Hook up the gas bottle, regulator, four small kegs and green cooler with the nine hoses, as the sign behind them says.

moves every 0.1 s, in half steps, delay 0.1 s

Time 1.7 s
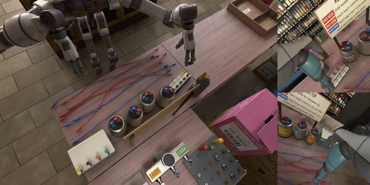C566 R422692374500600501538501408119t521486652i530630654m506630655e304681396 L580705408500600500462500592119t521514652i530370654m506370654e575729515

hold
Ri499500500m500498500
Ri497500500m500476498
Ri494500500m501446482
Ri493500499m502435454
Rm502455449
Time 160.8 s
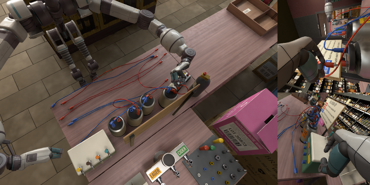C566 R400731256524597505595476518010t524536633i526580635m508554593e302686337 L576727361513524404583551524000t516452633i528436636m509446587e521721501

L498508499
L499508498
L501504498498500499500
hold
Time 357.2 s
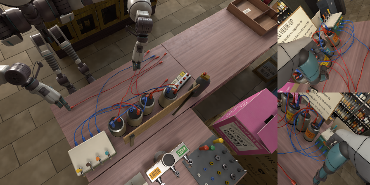C566 R400716327500600500581500442085t522486652i522629653m508554593e263653330 L508716395500600500510500600010t524464633i526420635m509445593e491674531

B498534500
B498535500
B498536500
B499537500
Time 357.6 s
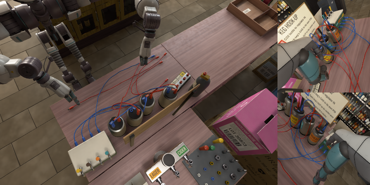C566 R409716335500600500581500442085t522486652i521629653m508554593e272653337 L518716403500600500510500600010t524464633i526420635m509445593e499674538

B499538500
B499539499
B498540499
B498541500
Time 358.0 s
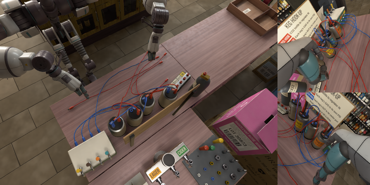C566 R422716345500600500581500442085t522486652i521629653m508554593e284653347 L531716412500600500510500600010t524464633i526420635m509445593e511674547

B498541500
B498541500
B498542500
B498542500
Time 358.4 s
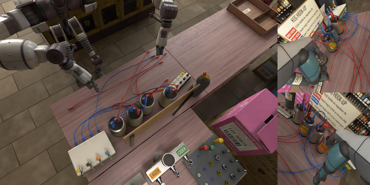C566 R435716356500600500581500442085t522486652i522629653m508554593e297653358 L544716424500600500510500600010t524464633i526420635m509445593e525674558

B499543500
B499543500
B498543500
B498542499
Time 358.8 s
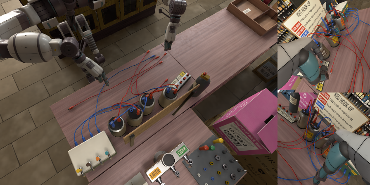C566 R449716367500600500581500442085t522486652i522629653m508554593e311653369 L558716435500600500510500600010t524464633i526420635m509445593e539674569

B498542499
B498541500
B498541500
B499540500
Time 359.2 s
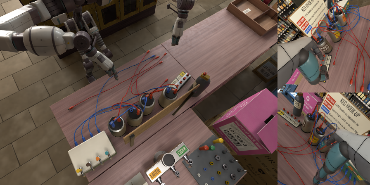C566 R463716378500600500581500442085t522486652i522629653m508554593e325653380 L571716445500600500510500600010t524464633i526420635m509445593e553674580

B499540500
B498539500
B498538500
B498537500
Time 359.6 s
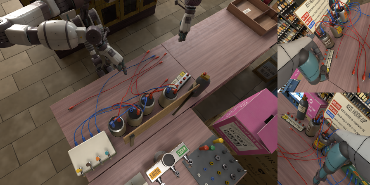C566 R476716388500600500581500442085t522486652i522629653m508554593e338653391 L585716456500600500510500600010t524464633i526420635m509445593e566674591

B499536500
B499535499
B499534499
B499533500
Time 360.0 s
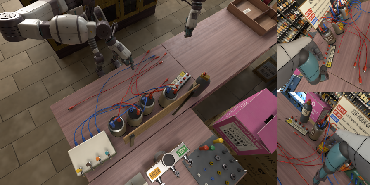C566 R489716398500600500581500441085t522486652i522629653m508554593e352653402 L597716466500600500510500599010t524464633i526420635m509445593e580674602

B499531500
B498529500
B498528500
B499526500
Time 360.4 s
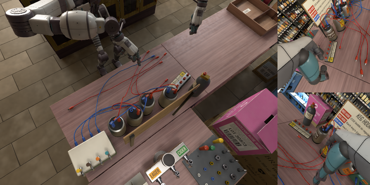C566 R497716406500600500581500442085t522486652i522629653m508554593e360653408 L606716473500600500510500599010t524464633i526420635m509445593e588674608

B499524500
B499522500
B499521500
B500519500
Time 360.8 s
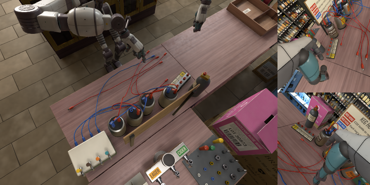C566 R505716412500600500581500442085t522486652i522629653m508554593e368653415 L614716479500600500510500599010t524464633i526420635m509445593e596674615

B500517500
B499515500
B499513500
B499511500
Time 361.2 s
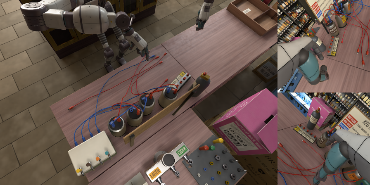C566 R511716416500600500581500442085t522486652i522629653m508554593e373653419 L619716483500600500510500599010t524464633i526420635m509445593e602674619

B500509500
B500507500
B500505500
hold
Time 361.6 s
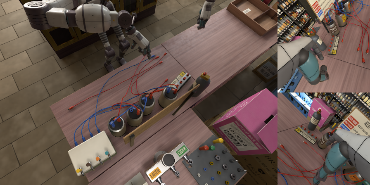C566 R513716418500600500581500442085t522486652i522629653m508554593e377653422 L622716486500600500510500599010t524464633i526420635m509445593e605674622

hold
hold
hold
hold
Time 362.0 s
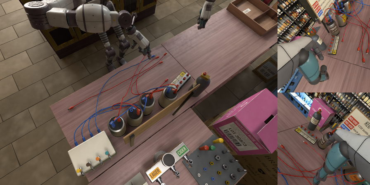C566 R513716418500600500581500442085t522486652i522629653m508554593e377653422 L622716486500600500510500599010t524464633i526420635m509445593e605674622

hold
hold
hold
hold
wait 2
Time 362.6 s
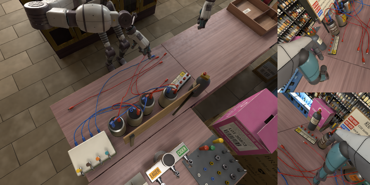C566 R513716418500600500581500442085t522486652i522629653m508554593e377653422 L622716486500600500510500599010t524464633i526420635m509445593e605674622

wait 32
R509502496t500502501i500491502
R523504492500502500500t500505501i500488502
R543510484502502499500t500508501i500487501
R561514479503504497500t500511501i500489500
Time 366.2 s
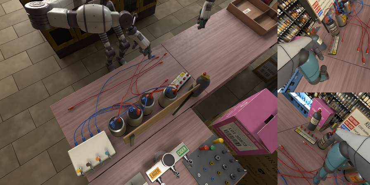C566 R516717417500600500581500441077t522489652i522619655m508554593e382653421 L622716486500600500510500599010t524464633i526420635m509445593e605674622

R579518473503504497500t500512501i500490500e575498489
R593516468503506497500i500490499e589496490
R598510466503506497500t499505499i500490493e593498493
R598506466503506497500t499506499i501490487e590506495
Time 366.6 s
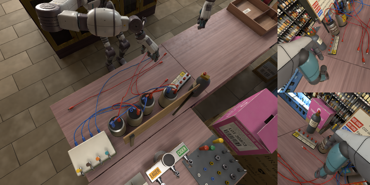C566 R533720411501600503579501438056t522502654i522604654m508554593e399653419 L622716486500600500510500599010t524464633i526420635m509445593e605674622

R589506467503506495500t500509500i503491484e585508498
R580516471503506495500t500508497i502492488e573512498
R564538477502506494500t501509491i502492494
R550560482502508494500t502511483i501491498
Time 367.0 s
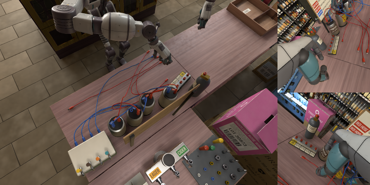C566 R550721406503600506577501436041t522511653i524592637m508554593e412654419 L622716486500600500510500599010t524464633i526420635m509445593e605674622

R539582485503508495500t502511483i501495500e539542492
R531596485503506495500t501510489i501495500e533544492
R526604488503506495500t500509496i500495500e533548492
R525604490503506497500t500508499i500496500
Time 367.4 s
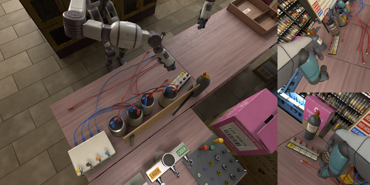C566 R559737402507599508573501432023t524525634i526584635m508554593e422662417 L622716486500600500510500599010t524464633i526420635m509445593e605674622

R522600493501504496500t500506500
R518600494501504496500t500502500e527554493
R512594495t500502500e522548495 Le500498500
R507588498501502498500t500503500e519548497
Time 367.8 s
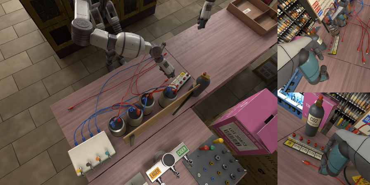C566 R564761401509599510571501429013t524534634i526580635m508554593e430676416 L622716486500600500510500599010t524464633i526420635m509445593e605674622

R502578499t501502499i501497499m500500499e511546497
R499566502i500499500m500501500e509536498
R500544500t500501499i500499499m500501500e506522500
R500530500t500501500i500501500m500500501
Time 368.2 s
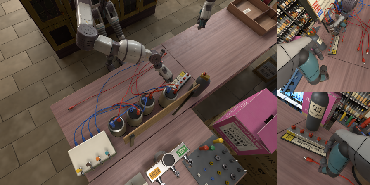C566 R565775400510599510570501429010t525536633i526578635m508554592e431683415 L622716486500600500510500599010t524464633i526420635m509445593e605674622

R500514500
Ri500501501
hold
hold
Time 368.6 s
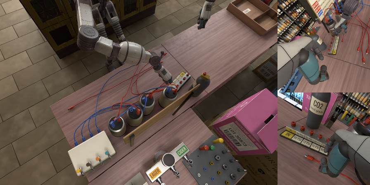C566 R565779400510599510570500429010t524537633i526580635m508554593e432685415 L622716486500600500510500599010t524464633i526420635m509445593e605674622

R499506502499500498500
R501514504497500497500
R502528507493498494500
R506538510492498490500
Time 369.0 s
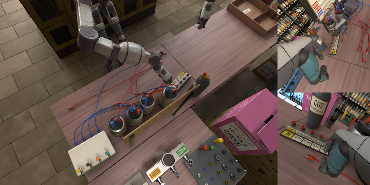C566 R565781401511599508570498429010t524537633i526580635m508554593e432686415 L622716486500600500510500599010t524464633i526420635m509445593e605674622

R505550512490498489500e499544498
R505550512490498489500e496542499
R504546507492498492500e498542499
R503538505495500495500e496536501
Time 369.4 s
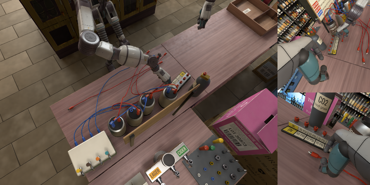C566 R566791403518598502571488431010t524537633i526580635m508554593e431694415 L622716486500600500510500599010t524464633i526420635m509445593e605674622

R499532502e502528501
R502518501e498516501
R500516500e502512501
R502504499e502504501
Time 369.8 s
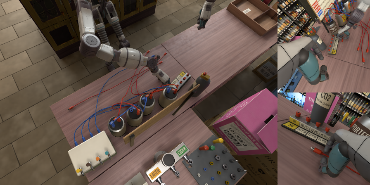C566 R566797403519598500571486431010t524537633i526580635m508554593e431700415 L622716486500600500510500599010t524464633i526420635m509445593e605674622

R498508501e500504500
Rt500499501e500500500
hold
hold
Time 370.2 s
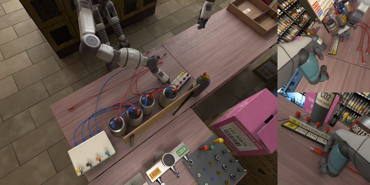C566 R566797403519598500571486431009t524538632i526580635m508554593e432700415 L622716486500600500510500599010t524464633i526420635m509445593e605674622

Rt500500501i500498500
Rt499504501i500495500
Ri500495500
Ri501495500
Rt500502500i501495500
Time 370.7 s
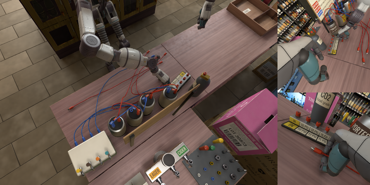C566 R566797403519598500571486431003t524541633i527574636m508554593e432700415 L622716486500600500510500599010t524464633i526420635m509445593e605674622

Rt500502500i500495500
Rt500503500i500495500
Rt500503501i500495500
Rt500504501i501495500
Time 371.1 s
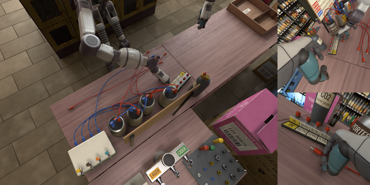C566 R566797403519598500571486431000t524544633i527569636m508554593e432700415 L622716486500600500510500599010t524464633i526420635m509445593e605674622

Rt500504500i501495499
Rt500504500i501494498
Rt500505500
Rt501507496i501492495m500500498
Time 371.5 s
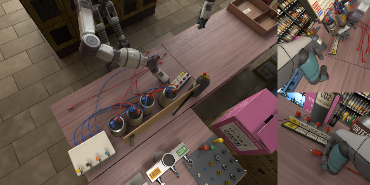C566 R566797403519598500571486431000t524546634i528566637m508554593e432700415 L622716486500600500510500599010t524464633i526420635m509445593e605674622

Rt502514492i503486490m500499496
Rt503519488i504480486
Rt503517491i504482488m500500496
Rt502513493i503485491m500500496
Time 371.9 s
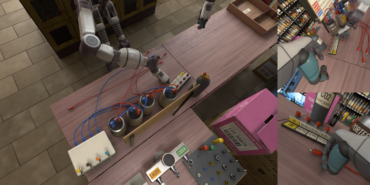C566 R566797403519598500571486431000t525547633i528566636m508554589e432700415 L622716486500600500510500599010t524464633i526420635m509445593e605674622

R502502501501500498500t501509496i502489494m500500496
R500504500t501508496i502490494m500500496
Rt501509495i502489493m500500496
Rt501511494i502487492m500500496
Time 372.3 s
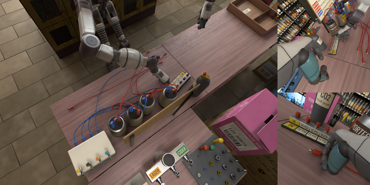C566 R567797403520598501571486431000t525547633i528566636m509554584e431701415 L622716486500600500510500599010t524464633i526420635m509445593e605674622

Rt501513493i502486491m500500496
Rt502515492i503484490m500501497
R500500500t503517491i504482488
R500494500t502519490i503481487m500502499
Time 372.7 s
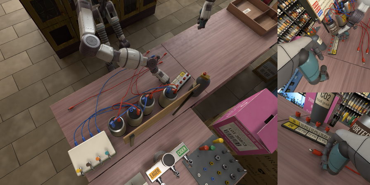C566 R566797403520598501571486431000t525547633i528566636m509555579e431701415 L622716486500600500510500599010t524464633i526420635m509445593e605674622

R500482500t502517491i503482488
R499468498t502513493i503486491m500501498
R497454495t501509495i502489493e490466497
R493446494t501509496i502490494m500500499e488458497
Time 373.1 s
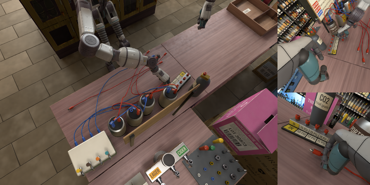C566 R566793403520598500571486431000t524547633i528566636m509556578e430699414 L622716486500600500510500599010t524464633i526420635m509445593e605674622

R493446494e488462497
R493452494m500500501e490468497
R495462495e488470499
R497474495e492478500
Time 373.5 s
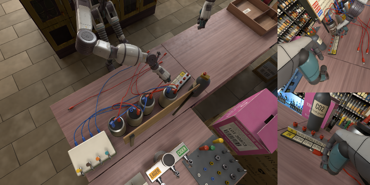C566 R565781401520598500571486431000t524547633i527566637m509556578e427690414 L622716486500600500510500599010t524464633i526420635m509445593e605674622

R499490498e500494500
hold
hold
hold
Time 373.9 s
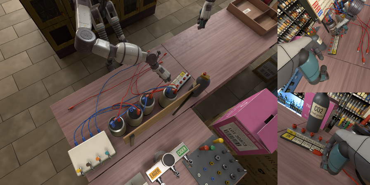C566 R565780401520598501571486431000t524547633i527566637m509556578e427689414 L622716486500600500510500599010t524464633i526420635m509445593e605674622

hold
R502498501496498501500
R504496499491496502500
R511492499486494505500
R516490500480492507500
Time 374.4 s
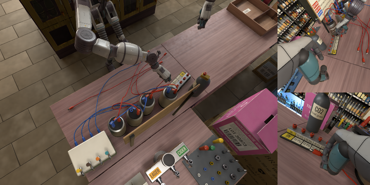C566 R565779401519598498572484432000t524547633i527566637m509556578e428689414 L622716486500600500510500599010t524464633i526420635m509445593e605674622

R522486502473488509500
R523486500470488511500e543478511
R523484498468486512500e542472513
R523484498466486512500e542474515
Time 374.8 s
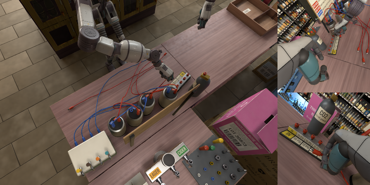C566 R569777400514597482578478441000t524547633i527566637m509556578e434685416 L622716486500600500510500599010t524464633i526420635m509445593e605674622

R525482498466486510500
R523484498466486510500
R523490500468486512500
R524486496466488512500
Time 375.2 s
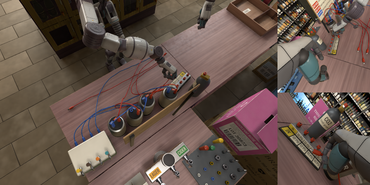C566 R574773398508590458586472457000t524547633i527566637m509556578e444680419 L622716486500600500510500599010t524464633i526420635m509445593e605673622

R523486498466488510500e537482516
R523488500468486510500e539478518
R521486497468486512500
R526478496466486512500
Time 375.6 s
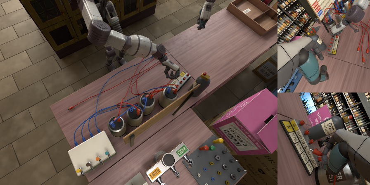C566 R579769397506579439592471473000t524547633i527566637m509556578e452676423 L622716486500600500510500599010t524464633i526420635m509445593e605674622

R521494499468486512500e526508511
R523488498466486510500e515522504
R522486495466486510500e514520504
R522490495466486510500t501510495i502489493e519516507
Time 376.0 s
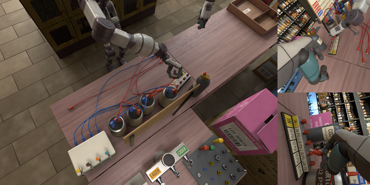C566 R583766396507565424596474487000t524547633i527566637m509556578e456678424 L622716486500600500510500599010t524464633i526420635m509445593e605673622

R522488495466486510500t501509495e510522503
R522486495468486510500i502490494e506530500
R520490495468486512500t501510495i502489493e506534500
R522486493466486510500t501509496i502490494e504532499
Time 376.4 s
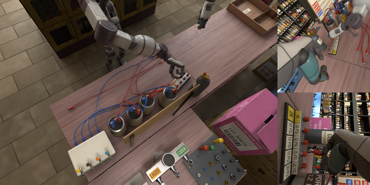C566 R588763394511546412598481502000t524547633i527566637m509556578e458683425 L622716486500600500510500599010t524464633i526420635m509445593e605674622

R522490495466486510500e501534498
R520494495468486510500t501510495i502489493e506522502
R518486494471488509500t501509495e502518501
R515492498475490508500t501509496i502490494e498522499
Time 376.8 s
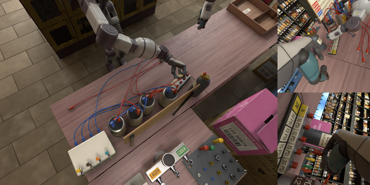C566 R593759392516526405599491515000t524547633i527566637m509556578e459688425 L622716486500600500510500599010t524464633i526420635m509445593e605674622

R509496496482492506500t501510495i502489493e497520497
R507494496489494503500t501509496i502490494e500504500
hold
R502496501t501510495i502489493
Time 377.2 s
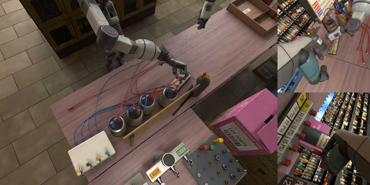C566 R595758392521514403598498521000t524547633i527566637m509556578e459692425 L622716486500600500510500599010t524464633i526420635m509445593e605674622

R499502502500500500500t501509495
Rt501509496i502490494
hold
hold
hold
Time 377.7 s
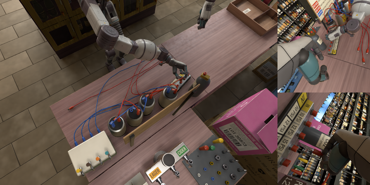C566 R595757392521513403598498521000t524547633i527566637m509556578e460692425 L622716486500600500510500599010t524464633i526420635m509445593e605673622

R495500495
R491502487498500501500
R482506475
R475510462497500503500
R467514452e472498487
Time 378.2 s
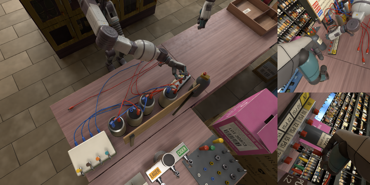C566 R594758389521512403598499521000t524547633i527566637m509556578e458692424 L622716486500600500510500599010t524464633i526420635m509445593e605673622

R465516452499500504500
R471518459499500504500
R479518470
R488516484
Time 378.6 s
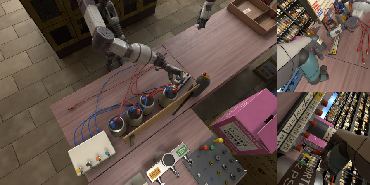C566 R587761380521511403598502521000t524547633i527566637m509556578e452692421 L622716486500600500510500599010t524464633i526420635m509445593e605674622

R494510492
R499504498498500501500
hold
R500498500500500500500
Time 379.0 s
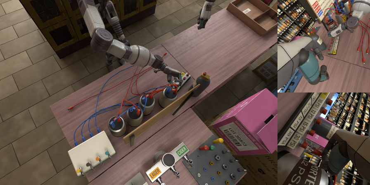C566 R585764377521511403598503521000t524547633i527566637m509556578e451694421 L622716486500600500510500599010t524464633i526420635m509445593e605674622

hold
hold
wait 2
R499504502
R497506505
